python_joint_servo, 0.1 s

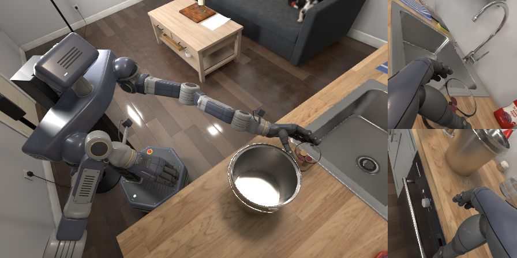R joints 69 102 -39 121 -84 105 -125, 363 -228 100, 0 0 -100, 100 0 0, 96, tips 15 -12 123, 21 106 124, 4 106 125, -13 107 122, -28 104 102. L joints -8 83 -59 26 7 -24 135, 844 -69 86, 63 -75 -18, -77 -64 0, 96, tips 15 9 124, 21 -102 125, 4 -103 125, -12 -103 122, -28 -102 104. Torso joints 402. Camera 609 -433 728, -21 52 -83, 97 19 -13
right.servo_j([1.200, 1.774, -0.689, 2.116, -1.467, 1.841, -2.173])
right.gripper.move(0.096)
right.move_thumb(0.015, -0.012, 0.123)
right.move_index(0.021, 0.106, 0.124)
right.move_middle(0.004, 0.106, 0.125)
right.move_ring(-0.013, 0.107, 0.122)
right.move_little(-0.028, 0.104, 0.102)
left.servo_j([-0.148, 1.447, -1.022, 0.459, 0.123, -0.412, 2.358])
left.gripper.move(0.096)
left.move_thumb(0.015, 0.009, 0.124)
left.move_index(0.021, -0.102, 0.125)
left.move_middle(0.004, -0.103, 0.125)
left.move_ring(-0.012, -0.103, 0.122)
left.move_little(-0.028, -0.102, 0.104)
torso.move(0.402)

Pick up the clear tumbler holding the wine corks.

right.servo_j([1.200, 1.774, -0.688, 2.117, -1.466, 1.841, -2.172])
left.servo_j([-0.241, 1.462, -1.011, 0.270, 0.030, -0.307, 2.446])
left.gripper.move(0.091)
left.move_thumb(0.015, 0.004, 0.125)
left.move_index(0.021, -0.100, 0.126)
left.move_middle(0.004, -0.101, 0.125)
left.move_ring(-0.012, -0.101, 0.122)
left.move_little(-0.028, -0.100, 0.105)
